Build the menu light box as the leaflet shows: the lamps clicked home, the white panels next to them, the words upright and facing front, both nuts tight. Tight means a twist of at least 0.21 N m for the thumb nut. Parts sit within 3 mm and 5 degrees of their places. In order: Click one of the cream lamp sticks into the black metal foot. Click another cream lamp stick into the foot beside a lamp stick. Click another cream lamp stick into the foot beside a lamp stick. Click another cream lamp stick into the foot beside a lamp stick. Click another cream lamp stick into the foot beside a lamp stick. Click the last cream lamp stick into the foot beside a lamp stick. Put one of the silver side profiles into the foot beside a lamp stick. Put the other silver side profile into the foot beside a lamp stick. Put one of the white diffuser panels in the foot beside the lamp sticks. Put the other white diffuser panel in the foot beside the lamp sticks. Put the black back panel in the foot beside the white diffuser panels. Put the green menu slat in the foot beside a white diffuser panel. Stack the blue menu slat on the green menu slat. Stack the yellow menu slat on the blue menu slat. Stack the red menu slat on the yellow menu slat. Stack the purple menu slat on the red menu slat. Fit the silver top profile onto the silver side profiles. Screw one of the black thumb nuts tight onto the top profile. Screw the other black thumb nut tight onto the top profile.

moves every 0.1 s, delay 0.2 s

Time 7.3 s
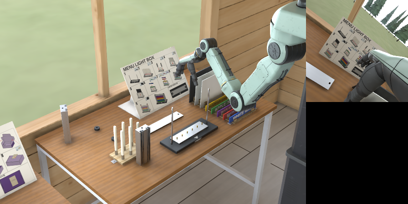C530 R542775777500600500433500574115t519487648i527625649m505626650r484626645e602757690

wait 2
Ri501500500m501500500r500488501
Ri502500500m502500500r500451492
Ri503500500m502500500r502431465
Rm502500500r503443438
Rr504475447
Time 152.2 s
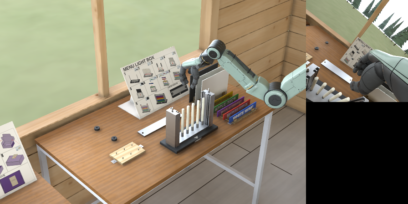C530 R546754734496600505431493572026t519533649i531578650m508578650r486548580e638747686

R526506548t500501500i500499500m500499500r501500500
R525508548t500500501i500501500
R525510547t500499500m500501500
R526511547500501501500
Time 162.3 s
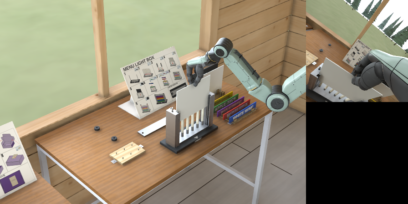C530 R546753717493600504432492573000t520545648i531562650m509562650r486552567e642751678

R501538500
R500528499
R500518499
R500511500
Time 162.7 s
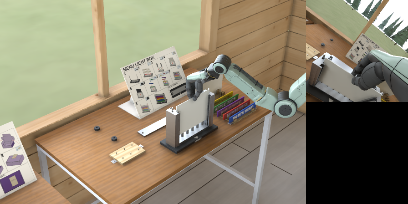C530 R546772717493600504432492573000t520545648i531562650m509562650r486552567e649757677

R500505500
R501501500
hold
hold
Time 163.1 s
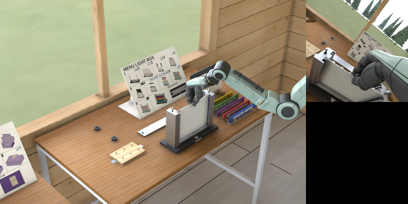C530 R546776717492600504432492572000t520545648i531562650m509562650r486552567e650758676

R500500500t502514495i498493497m499494497
Rt501505499i499498499m500498499
R500499500t500499500i500501500m500501500
hold
Ri500501500m500501500
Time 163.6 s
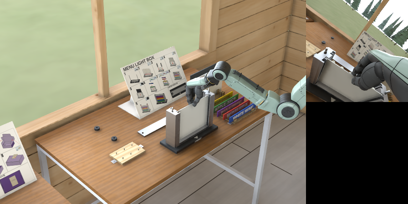C530 R546776717492600504432492573000t520544649i531562650m509563650r486552567e650758676

Rt500500499i500501500m500501500
Rt500498500i500503500m500503500
Rt500493500i500508500m500508500r500498503
Rt500491500i500514500m500511500r500497507
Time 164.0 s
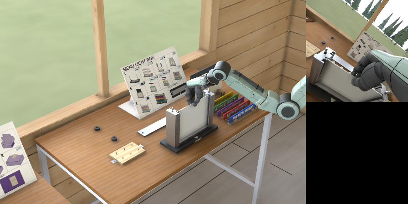C530 R546776717492600504432492573003t520543648i531565650m509565650r486552567e650757676

Rt500492500i500510500m500510500r500497508
Rt500497500r500499507
Rm499502500r500500505
Rt500501500
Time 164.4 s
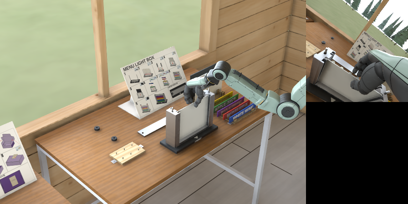C530 R546776717492600504432492573024t519534648i531577650m509577650r486549576e650757676

Rr500500502
Rt500501500
R500499499
R501497499
R501491500
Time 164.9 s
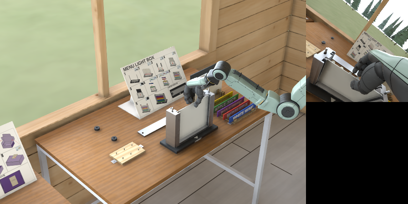C530 R546776717492600504432492573023t520535649i531577650m508577650r486549579e650757676

R500485501
R502481507
R506481515
R510482528
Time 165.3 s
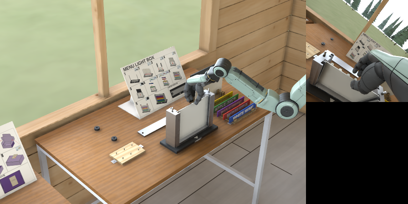C530 R547769719492600504432491572023t520535649i531577650m508577650r486549579e649756677

R514483540500501499500
R515485546
R516489548
R517493549
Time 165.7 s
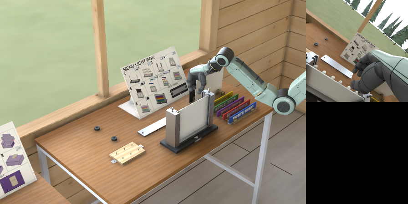C530 R552763734493600504432492573023t520535649i531577650m508577650r486549579e648754685

R517495549
R516497549
R516499549501500499500
R516500550
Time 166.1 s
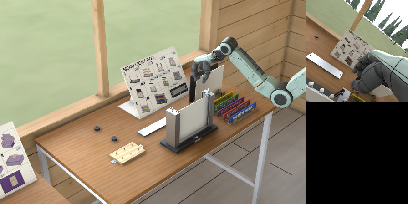C530 R559761755493600504432492573023t520535649i531577650m508577650r486549579e649751696

R517502549
R517504549
R517506549500499500500
R516508549
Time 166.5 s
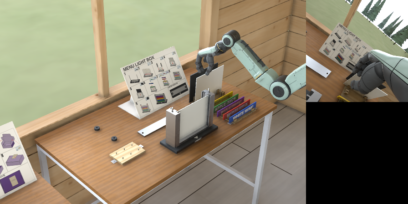C530 R566762778494600504432493573023t520535649i531577650m508577650r486549579e651748707

R516509548501500500500
R516511547
R515514546501500500500
R513516540
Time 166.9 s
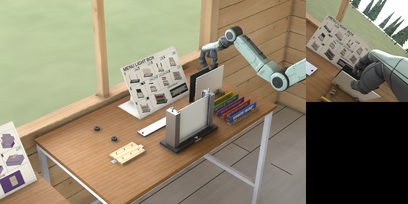C530 R574766799495600504431494572023t520535648i531577650m508577650r486549579e653742718

R510518531
R506518518
R502515507
R500509500
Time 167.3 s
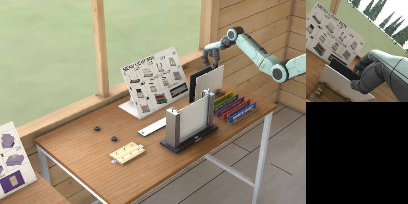C530 R578774814495600504431494572023t520535648i531577650m508577650r486549579e655737725

hold
hold
hold
R501508499501500500500t500501500i500497500m500498500
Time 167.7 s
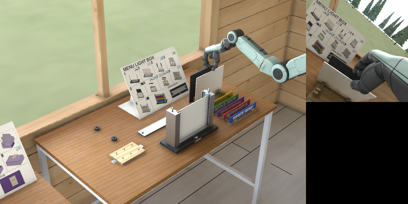C530 R578776814495600505431493572023t520535648i531577650m508577650r486549579e656738725

R501515498501500499500t500504500i500493500m500495500
R501516497t500504500m500495500
R500512499t500504500i500493499m500495500
R500508500t500504500i500493499m500495500
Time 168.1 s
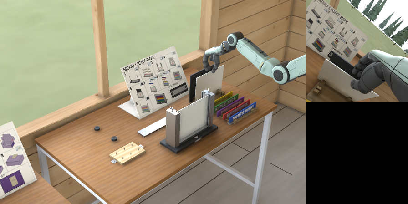C530 R579781813496600505431493572014t520539649i531570650m508572650r486549579e656739723

Rt500504500i500494500m500495500
Rt500504500i500495500m500495500
Rt500504500m500495500
Rt500504500m500495500
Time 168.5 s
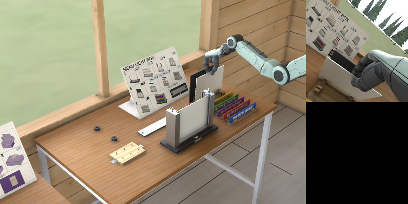C530 R579783813495600506431493572004t520543649i531564650m508567650r486549579e656739723

Rt500503499i499497499m500499499
Rt501509497i498494498m500497498r500500497
Rt501515494i497491496m500494496
R501499500t501516494r500500496
R501495500t501516494i498490496m499493496r500500497
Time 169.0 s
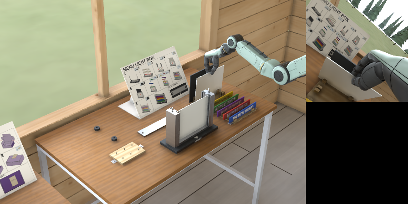C530 R579783813496600506431493572000t520545648i531563650m508564649r486549578e656739723

R500491500r500500497
R500486500t502516495m499494497r500501497
R500482499r500501497
R499476497
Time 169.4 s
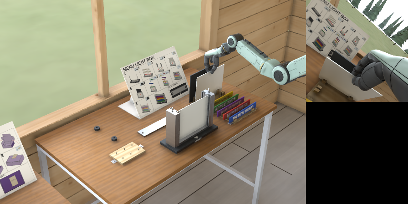C530 R579780813495600506431493572000t520546648i531562650m508563649r486549574e656739723

R498471494r500501497
R496468488
R494468482r500501497
R490468475
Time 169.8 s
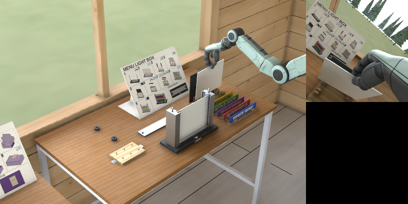C530 R578770811495600506431492572000t520546648i531562650m508563649r486550570e655738723

R487468469
R483469464
R480470461
R479470460
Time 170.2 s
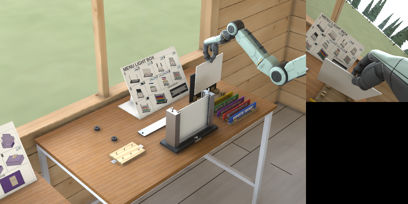C530 R573756800495600506431492572000t520546648i531562650m508563649r486551568e651739719

R477471460
R476472460500500500500
R475472459
R476474458
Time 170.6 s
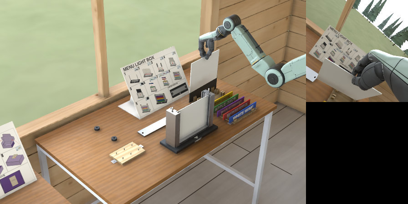C530 R564743782495600506431492572000t520546648i531562650m508563649r486551568e643737713

R476475458
R477477457
R479479456
R482481455
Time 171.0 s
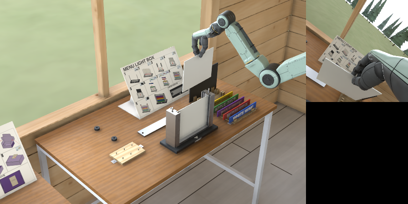C530 R553732764495600507431492572000t520546648i531562650m508563649r486551568e633734705

R483483453
R486488451
R489492451
R493496456
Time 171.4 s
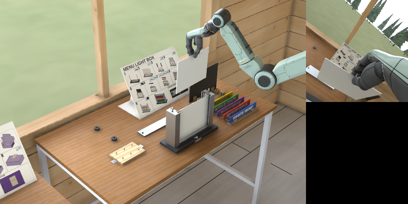C530 R545724744495600506431492572000t520546648i531562650m508563649r486551568e626731695

R495500463
R497504472
R499508480
R500508488
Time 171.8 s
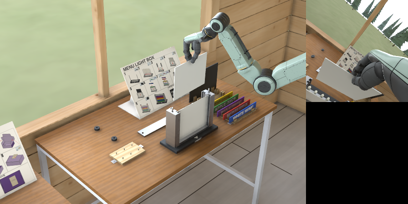C530 R542723725495600506431492572000t520546648i531562650m508563649r486551568e624733686

R500507495
R500506499
R500504500
hold
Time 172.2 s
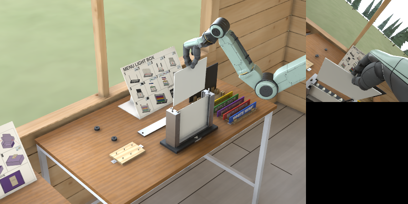C530 R542727721495600506431492572000t520546648i531562650m508563649r486551568e625736683

R501500500
hold
hold
R500500500
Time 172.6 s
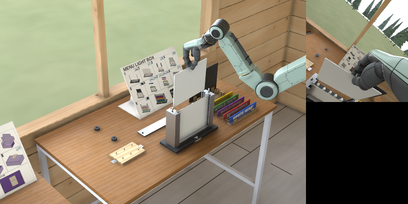C530 R542728721495600506431492572000t520546648i531562650m508563649r486551568e626736683

hold
R500501500500501500500
R500501500
R500501500499502500500t502517494m500494498r500501500
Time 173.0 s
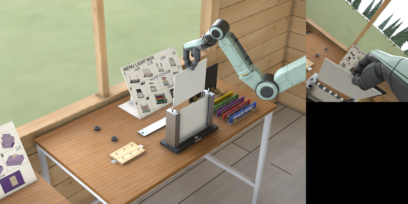C530 R542728721495600506431492572000t520546648i531562650m508563649r486551568e626736683

R500501500
R500501500500502500500
R500501500
R500501500500501500500
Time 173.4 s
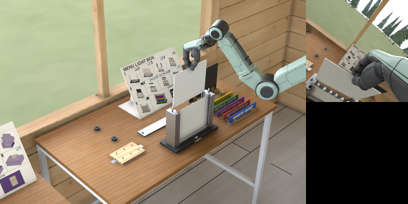C530 R542729721495600505434493574000t520546648i531562650m509564650r486552568e626736683

R500501500
hold
R501500500
hold
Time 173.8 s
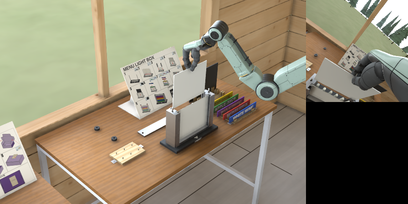C530 R542730721495600505434493575000t520546648i531562650m509564650r486552568e626736683

hold
R500499500501501499500
R500499500501502499500
R500500499501502499500
